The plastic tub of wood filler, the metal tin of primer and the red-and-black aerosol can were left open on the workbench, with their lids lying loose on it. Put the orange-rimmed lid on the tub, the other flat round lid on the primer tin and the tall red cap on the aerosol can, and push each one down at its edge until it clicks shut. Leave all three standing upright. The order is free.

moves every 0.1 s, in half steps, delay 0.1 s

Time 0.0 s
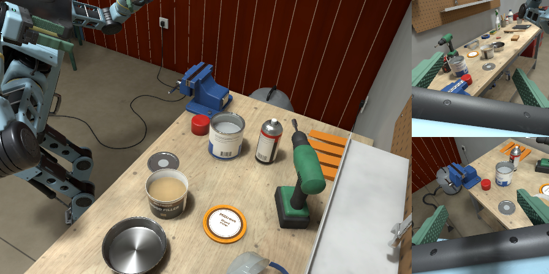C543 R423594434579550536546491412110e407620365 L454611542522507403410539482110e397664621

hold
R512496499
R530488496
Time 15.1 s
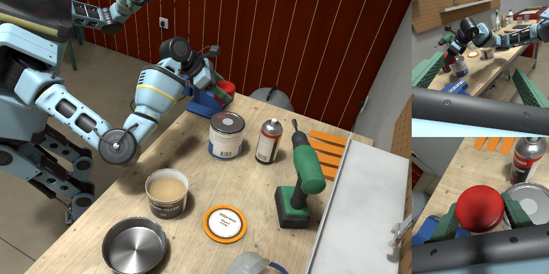C543 R527649463576565504505500400065e451657406 L454611542522507403410539482110e397664621

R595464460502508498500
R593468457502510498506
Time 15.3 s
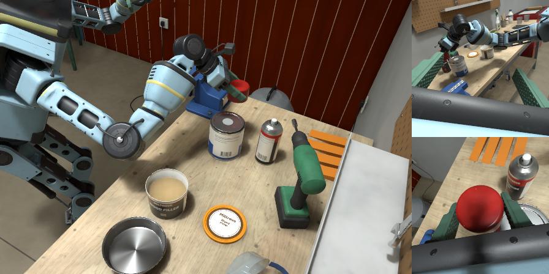C543 R537645458576565501502500400063e453653409 L454611542522507403410539482110e397664621

R587476455500512498500
R557498461500508498506
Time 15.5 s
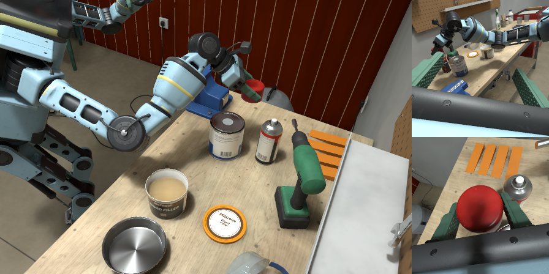C543 R547642453576565498498500400062e456649412 L454611542522507403410539482110e397664621

R526518472500504498500
R507520481500504500506
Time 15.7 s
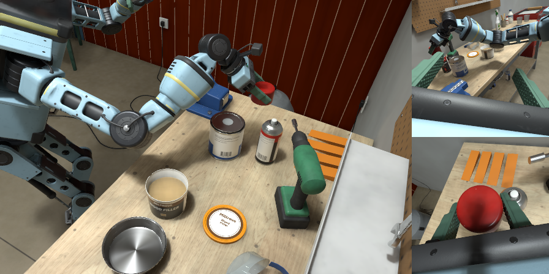C543 R552642450576565497495500400062e458647414 L454611542522507403410539482110e397664621

R502508494500502500500
hold
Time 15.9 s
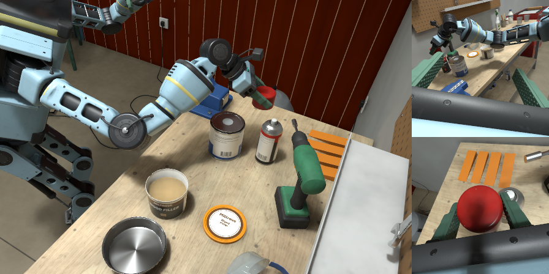C543 R553644448576565496494500400061e457648413 L454611542522507403410539482110e397664621

R500502502500500500506
R502500496500500500500
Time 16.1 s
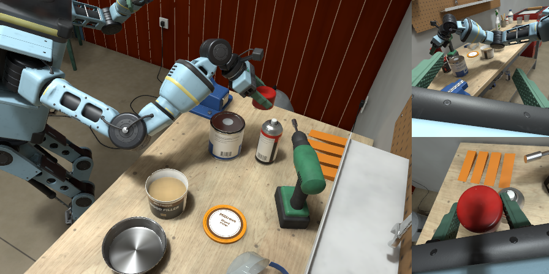C543 R553644448576564496494500400061e457648413 L454611542522507403410539482110e397664621

R510500479
R519500460
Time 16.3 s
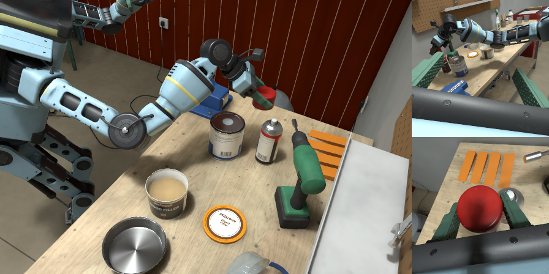C543 R553644448576564496494500400061e457648413 L454611542522507403410539482110e397664621

R528504442
R531506435
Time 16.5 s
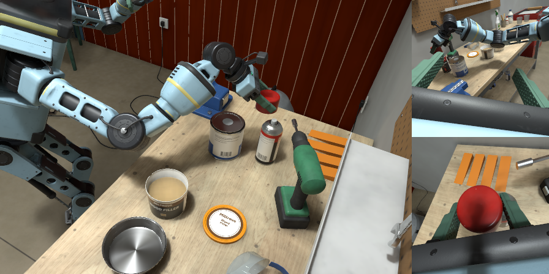C543 R555644444576565496494500400061e457647412 L454611542522507403410539482110e397664621

R523518456
R511528481
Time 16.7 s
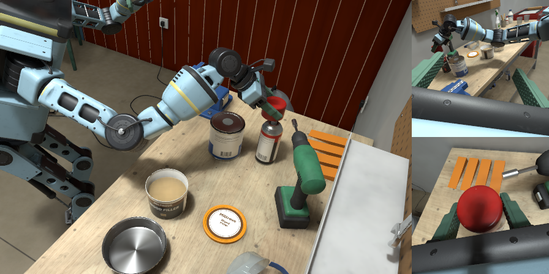C543 R559645435576565496494500400061e456646410 L454611542522507403410539482110e397664621

R504522494
hold
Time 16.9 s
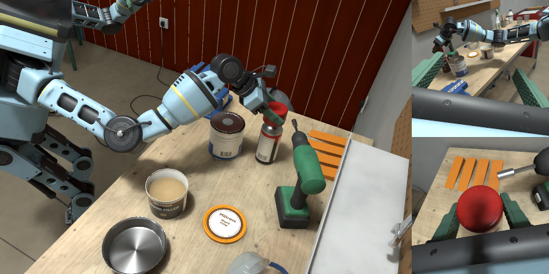C543 R560649434576565496494500400062e456647409 L454611542522507403410539482110e397664621

hold
R498500502500500500506
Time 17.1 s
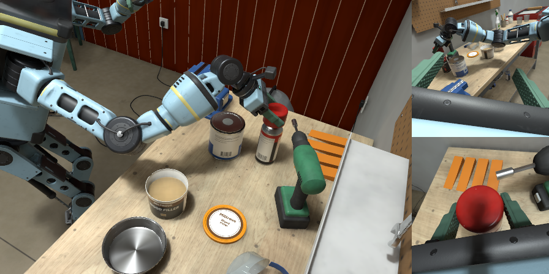C543 R560649434576564496494500400063e455647409 L454611542522507403410539482110e397664621

hold
R500502500
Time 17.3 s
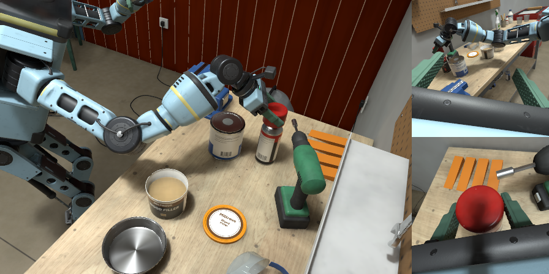C543 R560649434576564496494500400064e455647409 L454611542522507403410539482110e397664621

R502510500500500500506
R502518502
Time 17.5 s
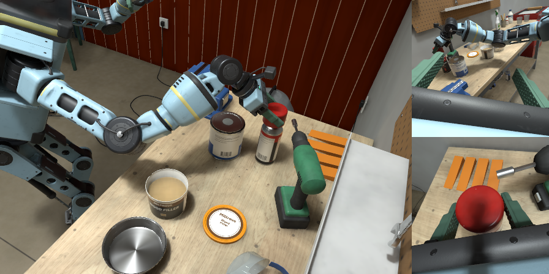C543 R560649434576564496494500400064e455648409 L454611542522507403410539482110e397664621

R502522504
R500520502
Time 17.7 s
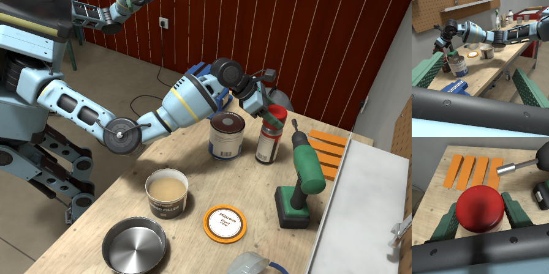C543 R560651434576565496494500400065e455648409 L454611542522507403410539482110e397664621

R500520500
R500518500500500500510
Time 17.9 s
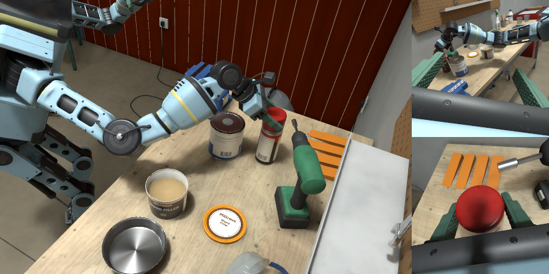C543 R560654435576564496494500400065e455649408 L454611542522507403410539482110e397664621

R500510500500500500509
R500498500
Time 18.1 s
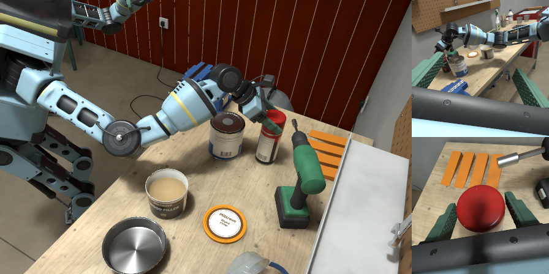C543 R560655435576564496494500400074e454650408 L454611542522507403410539482110e397664621

R498478500
R496458500
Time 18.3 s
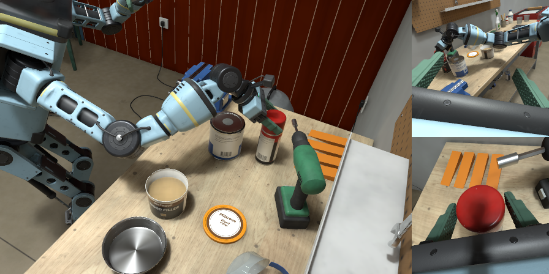C543 R560655435576564496494500400074e454650408 L454611542522507403410539482110e397664621

R492448501
R488456503
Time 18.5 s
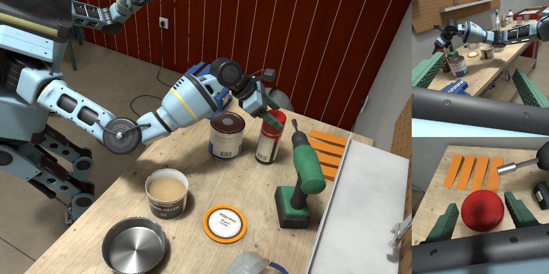C543 R559649435576564495494500400074e455648408 L454611542522507403410539482110e397664621

R492474501
R498492500
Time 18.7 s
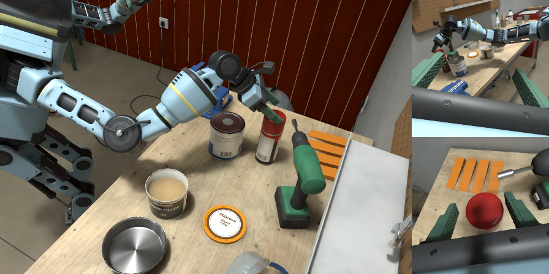C543 R558645435576564496494500400074e455646408 L454611542522507403410539482110e397664621

hold
hold
R500500500500500500470
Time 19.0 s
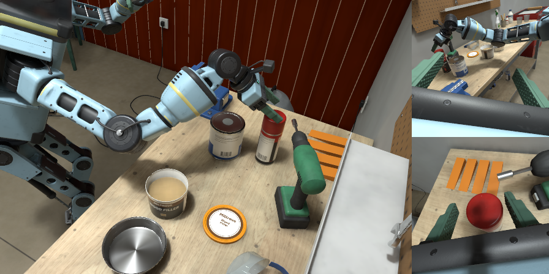C543 R558645435576564496494500400074e456646408 L454611542522507403410539482110e397664621

hold
hold
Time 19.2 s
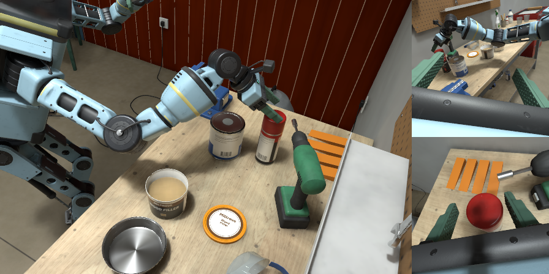C543 R558645435576564496494500400074e456646408 L454611542522507403410539482110e397664621

hold
R500502500
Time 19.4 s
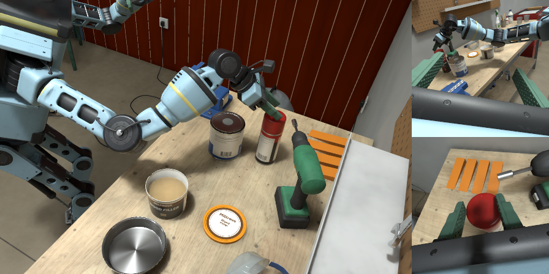C543 R558645435576564496494500400044e456646408 L454611542522507403410539482110e397664621

R502512500
R504522498
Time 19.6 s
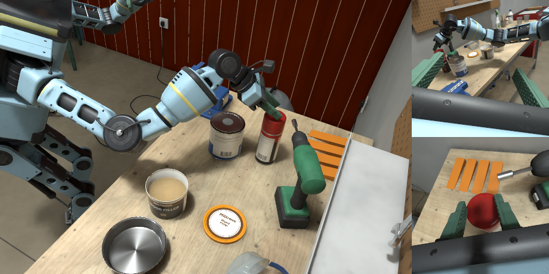C543 R558645435576564496494500400044e456646408 L454611542522507403410539482110e397664621

R506524498
R506526500
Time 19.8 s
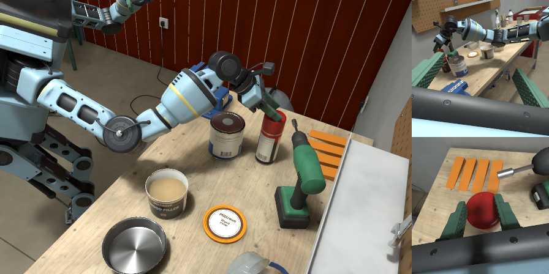C543 R558646435577564496494500400044e455647408 L454611542522507403410539482110e397664621

R504528502
hold
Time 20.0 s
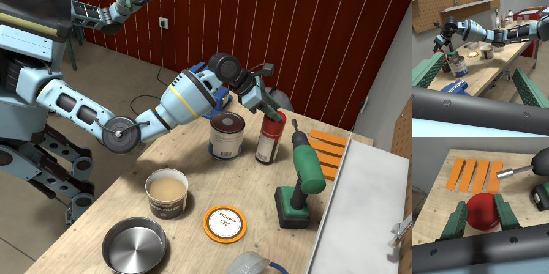C543 R559647435578563496494500400044e455647408 L454611542522507403410539482110e397664621

R504526500
hold
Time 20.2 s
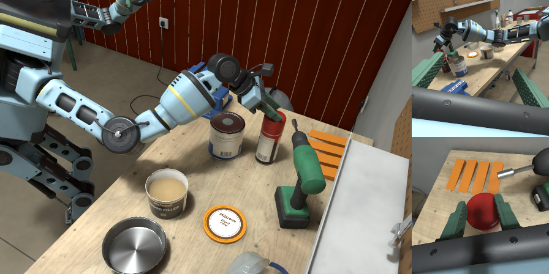C543 R559647435578562495494500400044e455647408 L454611542522507403410539482110e397664621

R504522500
R498504500
R492480497503500508540
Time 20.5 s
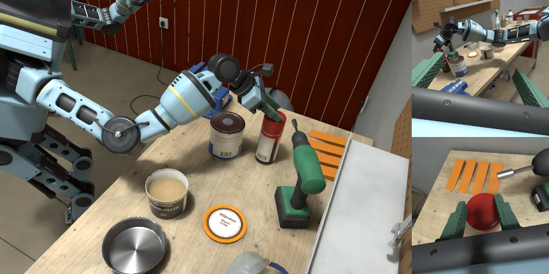C543 R559647435578563495494500400044e455647408 L454611542522507403410539482110e397664621

R482450479503502514540
R467430460504506522540
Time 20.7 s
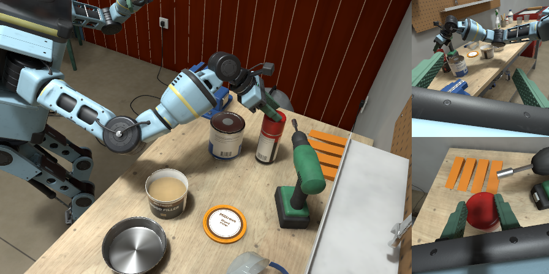C543 R558646434576565495494500400048e455646408 L454612542522507403410539482110e397664621

R453456443506506526540
R446498430506506528533
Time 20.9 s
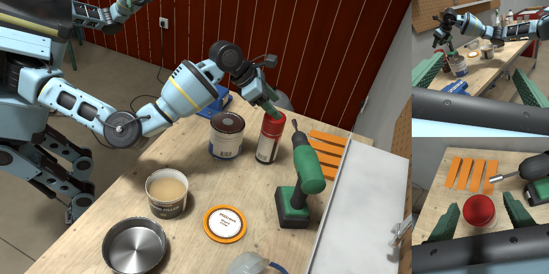C543 R555638430571570495492501400077e457641408 L454611542522507403410539482110e397664621

R448532426506508532500
R448546428506510532500
